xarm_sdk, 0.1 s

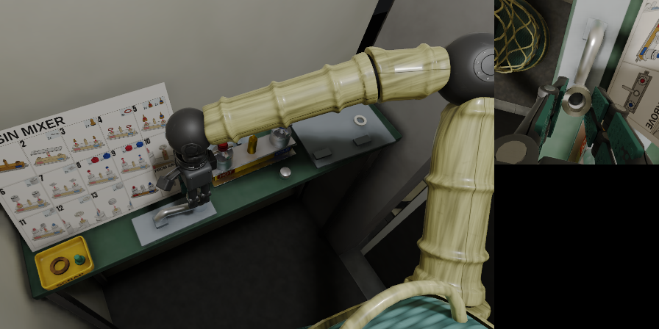R 543 98 87, 0 0 -100, 98 19 0, 33. Base. Camera 147 155 832, 50 -22 -84, -29 -95 8
arm.set_servo_cartesian([543.0, 97.8, 86.8, -179.7, -0.1, 101.1])
arm.set_gripper_position(253)
base.move(0.0, 0.0, 0.0)

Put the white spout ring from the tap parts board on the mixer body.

arm.set_servo_cartesian([544.2, 83.7, 93.7, -179.7, -0.1, 90.1])
